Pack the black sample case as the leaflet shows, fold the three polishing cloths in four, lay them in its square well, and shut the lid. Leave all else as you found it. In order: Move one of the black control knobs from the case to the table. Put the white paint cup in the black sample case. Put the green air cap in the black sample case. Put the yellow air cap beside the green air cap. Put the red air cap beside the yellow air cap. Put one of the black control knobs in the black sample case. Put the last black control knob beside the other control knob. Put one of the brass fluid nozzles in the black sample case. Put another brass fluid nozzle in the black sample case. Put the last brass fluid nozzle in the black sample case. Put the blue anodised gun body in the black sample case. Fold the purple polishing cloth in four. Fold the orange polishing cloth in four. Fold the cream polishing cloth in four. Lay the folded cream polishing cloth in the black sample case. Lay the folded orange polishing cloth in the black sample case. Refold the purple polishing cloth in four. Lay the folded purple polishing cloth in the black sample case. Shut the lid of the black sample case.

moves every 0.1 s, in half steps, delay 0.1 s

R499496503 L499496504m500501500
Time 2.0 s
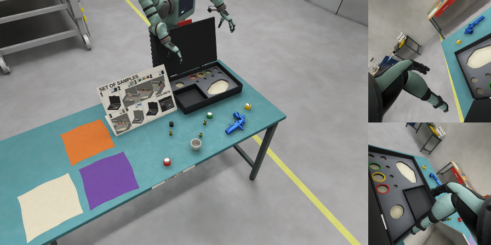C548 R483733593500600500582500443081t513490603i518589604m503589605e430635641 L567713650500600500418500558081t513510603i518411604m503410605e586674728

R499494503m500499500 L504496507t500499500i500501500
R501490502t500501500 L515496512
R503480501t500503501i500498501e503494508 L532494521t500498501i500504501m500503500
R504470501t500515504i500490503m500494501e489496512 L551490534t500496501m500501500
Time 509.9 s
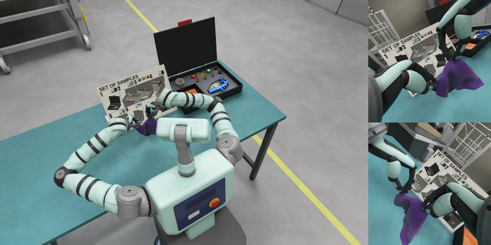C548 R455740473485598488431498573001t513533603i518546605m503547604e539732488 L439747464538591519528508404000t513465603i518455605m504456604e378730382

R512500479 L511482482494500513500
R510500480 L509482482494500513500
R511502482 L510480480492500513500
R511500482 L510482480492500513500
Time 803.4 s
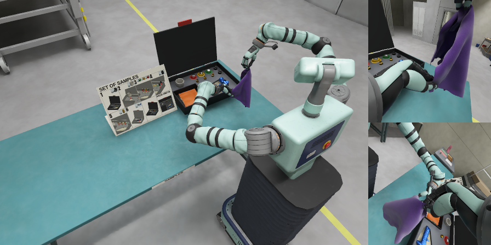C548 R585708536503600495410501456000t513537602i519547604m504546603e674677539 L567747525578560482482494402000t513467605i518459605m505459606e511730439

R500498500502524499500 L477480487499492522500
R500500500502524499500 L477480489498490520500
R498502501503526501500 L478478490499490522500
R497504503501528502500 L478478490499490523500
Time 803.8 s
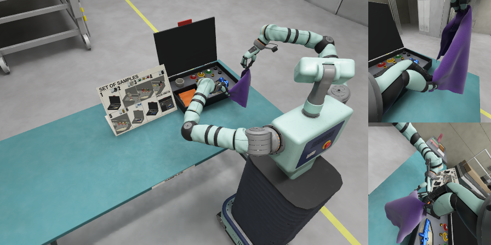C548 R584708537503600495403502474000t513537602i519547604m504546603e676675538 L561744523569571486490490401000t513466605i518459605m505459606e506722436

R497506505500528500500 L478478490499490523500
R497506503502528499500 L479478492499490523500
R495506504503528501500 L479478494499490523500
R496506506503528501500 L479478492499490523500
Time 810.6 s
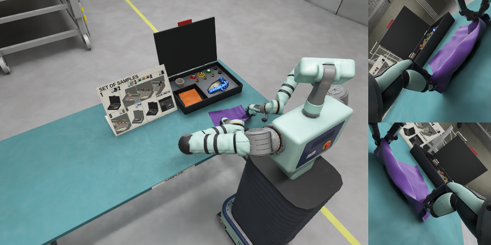C548 R596781515485598516429478567000t513537602i519547604m504546603e666709541 L555781489487597519529522407000t513466605i518459605m505459605e503729422

R512522479 L512522479503500501500
R510514484501500502500 L510514484503500501500
R507508489501500502500 L507508489
R504502494 L504504494
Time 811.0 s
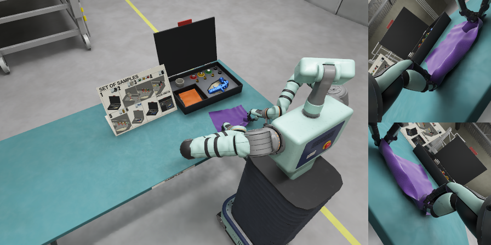C548 R599786511483597517430476567000t513537602i519547604m504546603e666717539 L557786485486597520529523407000t513466605i518459605m505459605e505734419

hold
hold
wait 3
R499498498
hold
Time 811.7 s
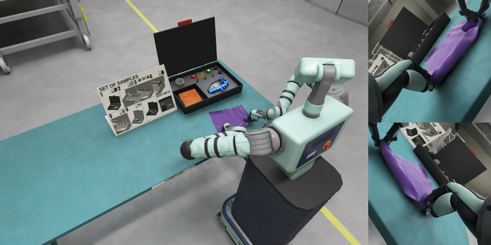C548 R599787511483597517430476567000t513537602i519547604m504546603e666718539 L557787485486597520529523407000t513466605i518459605m505459605e505735419

hold
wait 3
R506500498 L501502497499500498500
R509504495497500499500 L501506496496500495500e494488502
R511504494497500497500 L500508494494500494500
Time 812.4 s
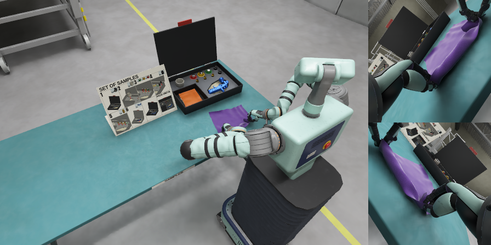C548 R599787510483597516430476567000t513537602i519547604m504546603e667718539 L557788485488597520529522407000t513466605i518459605m505459605e505735419

R511504494497500497500 L500506494494500494500
R509502495497500497500t501507498i498493498m500499500 L502502493494500494500t501484494i498509496m499504498
R509498495t500497501i499500500m500504501 L503502491494500496500t500492497i499503498m499500499
R506498494499500498500t500490503i499505501m499506502 L501500491496500495500t500504499i500492500m499492500
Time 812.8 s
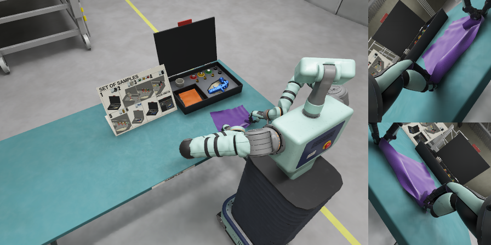C548 R601788509485598514429479568000t513537602i518547605m504546603e667718539 L557789483492599515530516406000t513466605i517458605m504459605e504733419

R506498494497500497500 L503498491496500495500t500500499i501497500m500496500
R507496496t500488501i500508500m500507501 L505498490494500496500t500506500i500492500m500491501
R507494496499500498500t500496500i500502500m500502500 L504498488494500496500t500503500i500496500m500497500
R507492496497498497500t500495500i500504500m500504500 L504496488495500497500t500507500i500493500m500493500
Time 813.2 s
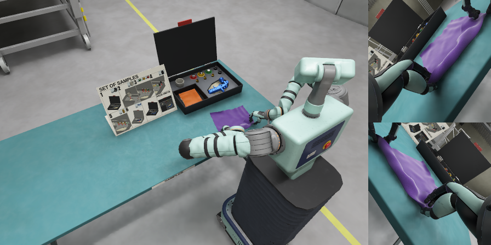C548 R603788509487598513429482568015t513526604i518553605m503553605e668718539 L558789481496599511531512406005t513469604i518452605m503451605e504732418

R507488496497498497500e496478506 L506496485495502497500t500503500i500498500m500498500
R508486497496498495500t500497500i500503500m500503500e497476505 L506498485495502497500t500505500i500496500m500496500
R506486498496496495500t500498500i500502500m500502500e504478505 L505498484493502498500t500503500i500498500
R507484496494496496500t500498500m500502500e503478503 L506496485i500498500
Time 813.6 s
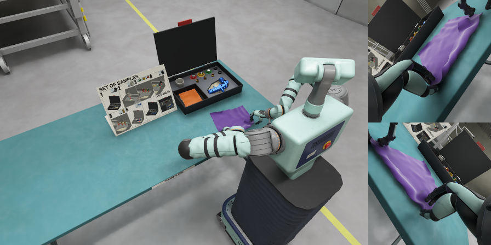C548 R604786508489599510428485567021t513523604i518556605m503556605e668714540 L559789479498600508530508405013t513474604i518448605m503448605e503731417

R508482497i500501500e504476505 L506492487496502499500t500502500i500498500m500498500
R506478500495496497500e508470504 L506486492495506497500
R504476501494492496500 L503480497499510498500m500498500
R503472503494492496500 L501478497501512497500t500501500i500499500m500499500
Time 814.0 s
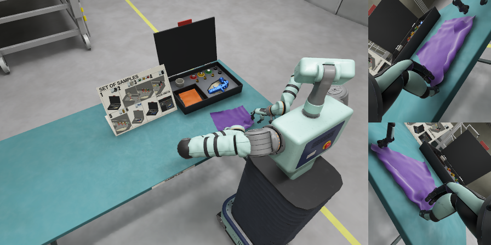C548 R605782508492600506425490565024t513521604i518557605m503558605e670709541 L560788476500600504527504404019t512476604i518445605m503445605e502730417

R501470504495494497500 L502476499501512496500t500502500i500499500m500499500
R503474501495494497500 L502478499501510497500
R503478501495494497500 L502482499501508497500t500501500
R503482501496496499500 L500486500499506498500
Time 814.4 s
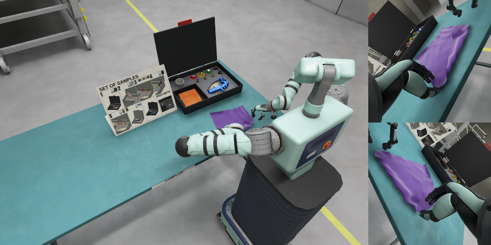C548 R606778508494600502422494562024t513521604i518558605m503558605e672701541 L560784476502600505519504402021t512478604i518444605m503444605e500724415

R502488499 L500488500500504500500
R500492500500498500500
R500496500 L502496499
R502498499500500500500
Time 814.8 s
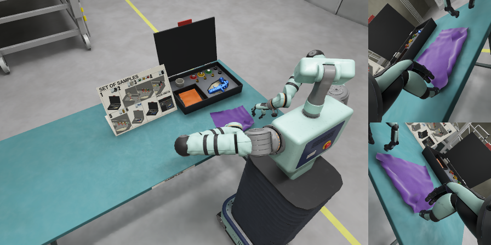C548 R606775509495600500420496560024t513521604i518558605m503558605e674698541 L560782477503600505516504401022t512478604i518444605m503444605e499722415

hold
R499498498500498500500t500502500i500498500m500498500
R493500504497488499500t500505499i500497499
R487502511494476500500t500502500i500498500e510474499
R484502514494470500500t500503500i500498500
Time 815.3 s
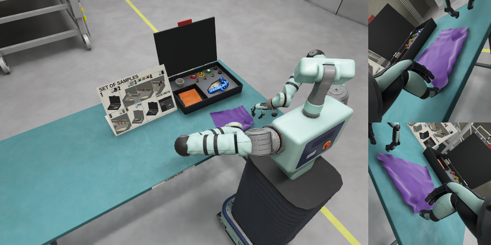C548 R605775509495600499418497557021t513523604i518556605m503557605e675697541 L560782477503600505516504401022t512478604i518444605m503444605e499722415

R484502516494470500500t501507498i500495499m500498499
R484502516494472502500t500500501i500499500m500499500
R484502514494472502500t500503500i500498500m500498500
R484502514494470500500t500498501i500500501
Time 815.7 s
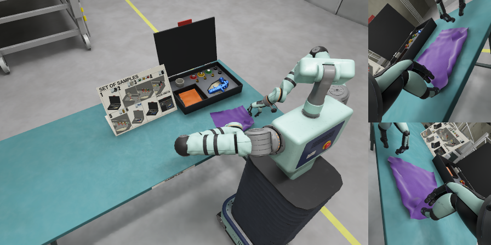C548 R601777513496600493407499537013t513528603i518552605m503555605e676692541 L560782477503600505516504401022t512478604i518444605m503444605e499722415

R484502514494470500500t500502500i500497500m500496500
R484502514492470501500t500501500i500499500m500498500
R484504514492472501500t500505499i500497499
R485506511494472500500t500501500i500498500m500498500
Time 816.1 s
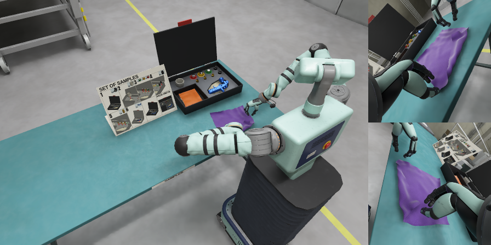C548 R598778516498599488401500517012t513527604i518551605m503552605e672686540 L560782477503600505516504401022t512478604i518444605m503444605e499722415

R489510510496472499500t500501500i500499500m500499500
R489510510496472501500t500506498i500496499m500498499
R488512508496472501500t500503500i500497500m500496500
R490512508496474499500t500501500i500499500m500499500
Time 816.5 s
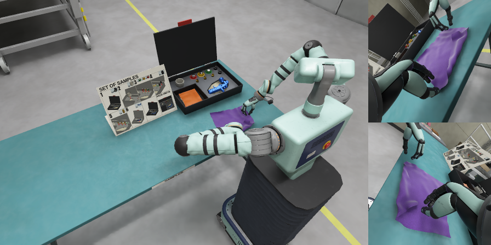C548 R594781519501599483400500492006t513531604i518549605m503551605e662682539 L560782477503600505516504401022t512478604i518444605m503444605e499722415

R492512509496474499500t500505499i500497499m500498500
R492512507496472499500t500501501i500497501m500497501
R493514504497474499500t500501501i500498501m500496501
R496514501499482498500t500501501i500496500m500495500
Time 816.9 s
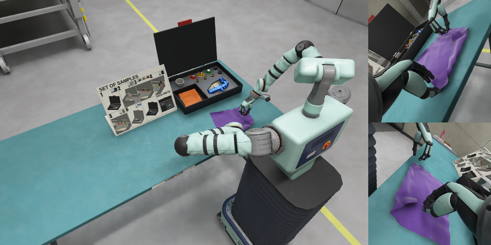C548 R592784521506598481404500471000t513535603i518545605m503548605e652681537 L560782477503600505516504401022t512478604i518444605m503444605e499722415

R501514496500492500500t500501500i500497499m500499499
R504514492500496500500t501508497i500493497m500497498
R506512492500496500500t501515494i499489496m501495498
R508508487t502518492i498487495m501494498
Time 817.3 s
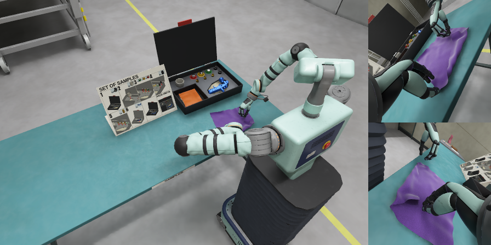C548 R591788520508598481408500462000t513535604i518543605m503544605e647684536 L560782477503600505516504401022t512478604i518444605m503444605e499722415

R509502482497500499500
R511500482i497489495m500496498
R511498482497500499500t502514494m500494497
R509496482
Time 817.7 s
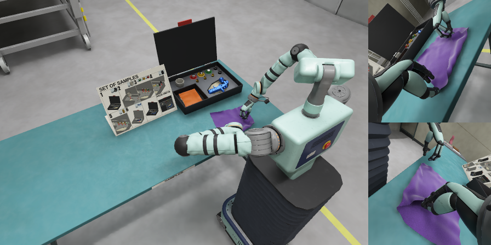C548 R593789517509597480408500461000t512541602i521537604m504542605e648685537 L560782477503600505516504401022t512478604i518444605m503444605e499722415

R508496485498500501500
R507498489
R506498492497500499500
hold
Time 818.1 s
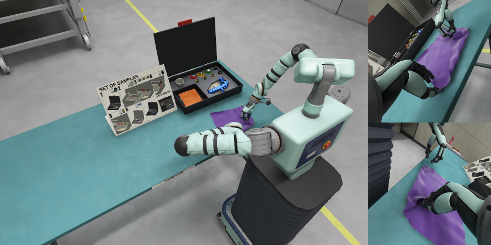C548 R595789514509597478408500461000t512541602i521537604m504542605e649686537 L560782477503600505516504401022t512478604i518444605m503444605e499722415

hold
hold
hold
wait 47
R504496488497500499500
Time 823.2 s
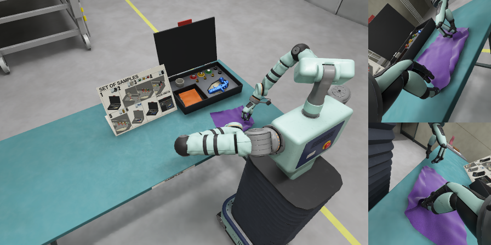C548 R595789514510597477408500461000t512542602i521537604m504542605e649685537 L560782477503600505516504401022t512478604i518444605m503444605e499722415

R506494481493500498500
R508494479493500498500
R507494477493500498500
R508494479491500497500
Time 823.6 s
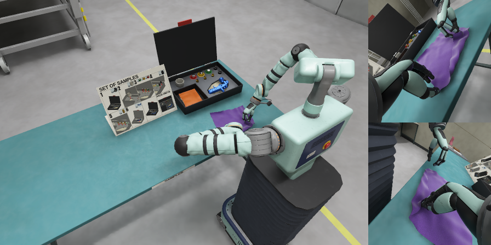C548 R596789510512596473408500461000t512542602i521537604m504542605e649685537 L560782477503600505516504401022t512478604i518444605m503444605e499722415

R508494479492500496500
R510494478
R512494479498498501500
R513494481
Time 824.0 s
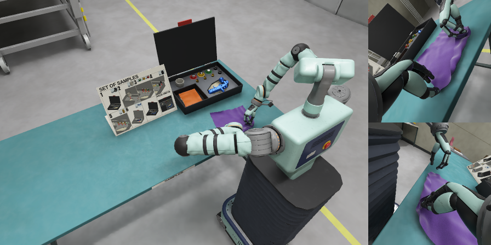C548 R597788506513594469408500461000t512542602i521537604m504542605e649685537 L560782477503600505516504401022t512478604i518444605m503444605e499722415

R512494479
R514496479
R515496480
R513498483504500501500
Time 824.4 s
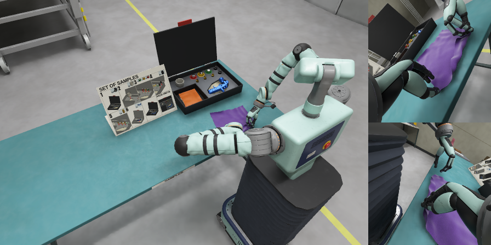C548 R600787501513594469408500460000t512542602i521537604m504542605e651685538 L560782477503600505516504401022t512478604i518444605m503444605e499722415

R515500482509500503500
R517500482510500505500
R516500484510500505500
R514498485512500504500
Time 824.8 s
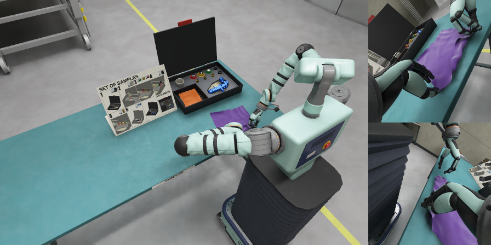C548 R603788498511596475408500460000t512542602i521537604m504542605e656687539 L560782477503600505516504401022t512478604i518444605m503444605e499722415

R513494487512500504500
R511486490510500505500t502507497i496496498m500497498
R510478492508500504500t501499500i497503500m500500499
R508474497508500504500t501488502i499510501m500508500
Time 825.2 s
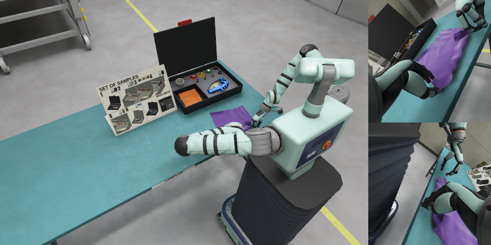C548 R606786496507598483408500461000t512541602i519539604m504543605e662688540 L560782477503600505516504401022t512478604i518444605m503444605e499722415

R506472498508500504500t501492502i500506501m500503500
R506472498507500502500t502487502i501511501m500507500
R506476498505500503500t502490501i499509501m500506501
R504484499503500503500
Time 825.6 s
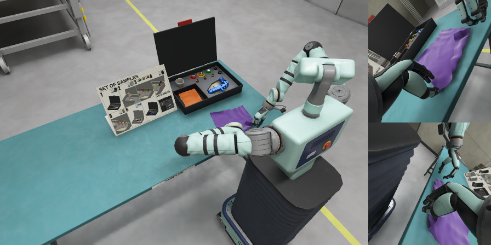C548 R607781496505599489408500461006t512531604i519548605m504549605e665684540 L560782477503600505516504401022t512478604i518444605m503444605e499722415

R502488499503500501500t500496500
R502492499
hold
R501498497
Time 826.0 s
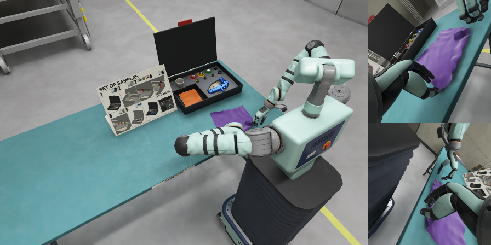C548 R607779496504599490408500461015t513525604i518553606m504553606e667682540 L560782477503600505516504401022t512478604i518444605m503444605e499722415

hold
R500498500t500498500i500502500m500502500
R491498511503496501500
R483498525504492501500t500498500i500502500m500502500
R480498528504490501500t500498500i500502500m500503500
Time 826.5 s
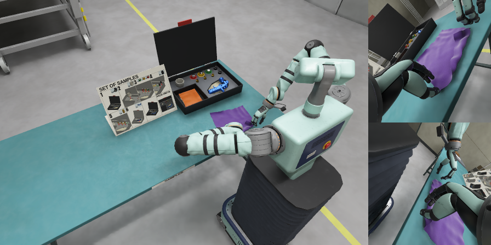C548 R606779497503600491409500460018t513524604i518555606m504554606e666681539 L560782477503600505516504401022t512478604i518444605m503444605e499722415

R478496528505490503500t500498500i500502500
R480498528505492503500t500497500i500503500m500503500
R483502525505492503500
R485506520505490503500
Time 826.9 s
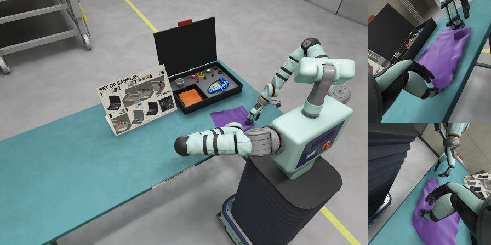C548 R600779505503600495412500452024t512521604i518558606m504558606e659678538 L560782477503600505516504401022t512478604i518444605m503444605e499722415

R487508517505490503500
R490512514506492504500
R492514509506492504500
R496514506
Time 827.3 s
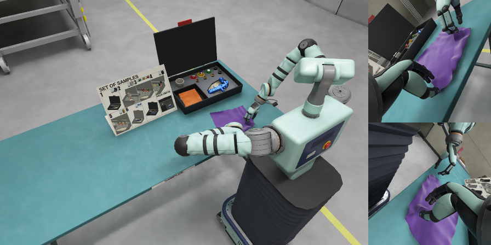C548 R597782508501600499416500446026t512520604i518558606m504559606e656679537 L560782477503600505516504401022t512478604i518444605m503444605e499722415

R499516503
R501516502
R501514502
R502514499
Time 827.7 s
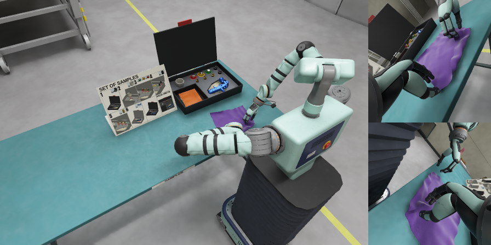C548 R596786510500600500416500445026t512520604i518558606m504559606e655682538 L560782477503600505516504401022t512478604i518444605m503444605e499722415

R501512497
R501508497
R502504499
hold
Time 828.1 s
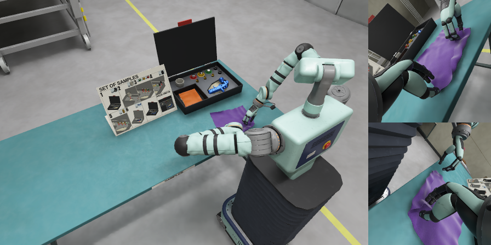C548 R596789510500600500416500445026t512520604i518558606m504559606e654686538 L560782477503600505516504401022t512478604i518444605m503444605e499722415

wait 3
Rt500505501i500494500m500494500
hold
Rt500505500i500494500m500494500
Rt500504499i500496499m500498499
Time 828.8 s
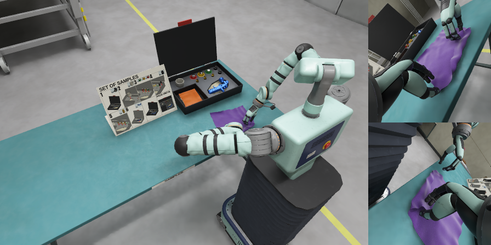C548 R596789510500600500416500445021t512522605i518556606m504556606e655686539 L560782477503600505516504401022t512478604i518444605m503444605e499722415

Rt501511497i500492498m500496499
Rt502517494i500489496m500494497
Rt502517494i499489496m500494498
Rm500496498
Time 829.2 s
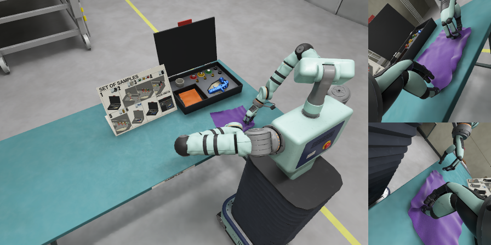C548 R596789510500600500416500445005t513531603i518548604m504551605e655686539 L560782477503600505516504401022t512478604i518444605m503444605e499722415

hold
Rt502509496i500492497m500498500
Rt502509496i500491497m500498500
hold
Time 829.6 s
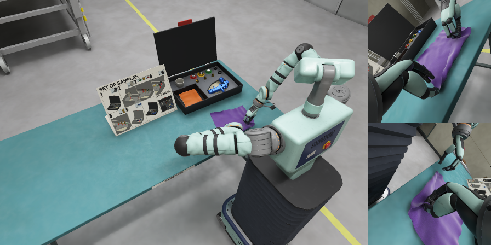C548 R596789510500600500416500445000t512537601i517546604m504546603e655686539 L560782477503600505516504401022t512478604i518444605m503444605e499722415

Rt502510496m500498499
Ri499491496m500497499
hold
R501494497i500490496
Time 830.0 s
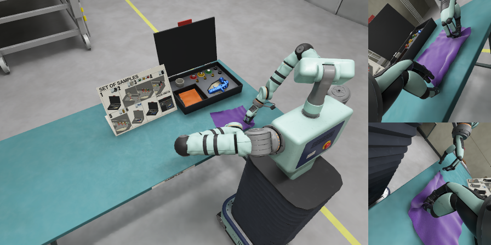C548 R596789510500600500416500445000t512538601i517545604m503545603e655686539 L560782477503600505516504401022t512478604i518444605m503444605e499722415

R501486497500498500500
R504480499502496499500
R503480497502496499500t502511496
R505480496501494502500
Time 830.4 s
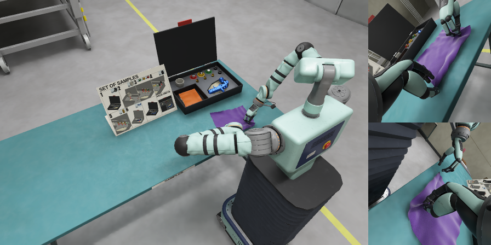C548 R597787509500600500417500444000t513537602i518545604m503544603e654683538 L560782477503600505516504401022t512478604i518444605m503444605e499722415

R510482492506492506500
R513486487511488509500i498489495m500497499
R516490484512486511500
R516490484512486511500t502511495
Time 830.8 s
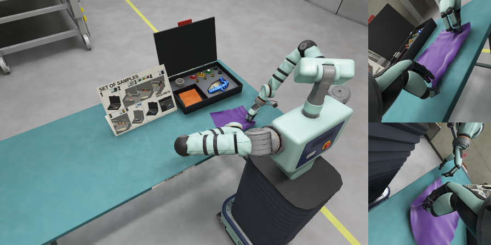C548 R598784508496600505421500439000t513538602i518545605m503545603e657681538 L560782477503600505516504401022t512478604i518444605m503444605e499722415

R516490484512488511500
R516492486512488511500
R516492486512486511500
R516494484512486511500
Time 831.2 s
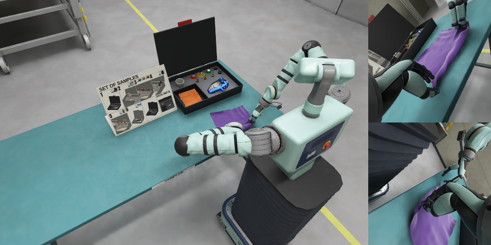C548 R601782506488598513427500432000t512538602i517546605m503544603e663683539 L560782477503600505516504401022t512478604i518444605m503444605e499722415

R515498487509486510500
R515502487508484510500
R515504487508484510500
R515504489505484509500
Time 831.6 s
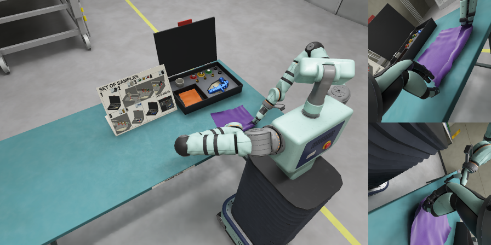C548 R604782503477595519436500423000t512538602i517545605m503544603e668685540 L560782477503600505516504401022t512478604i518444605m503444605e499722415

R513506489505484509500
R513506487507486508500
R515506487507486508500
R513508489507486508500
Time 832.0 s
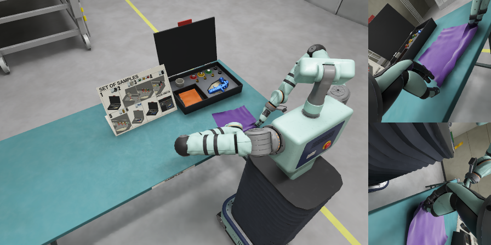C548 R606783500468592520446500416000t512538602i517545605m503544603e672689541 L560782477503600505516504401022t512478604i518444605m503444605e499722415

R510508491504490505500
R510510491
R506510494
R505508496
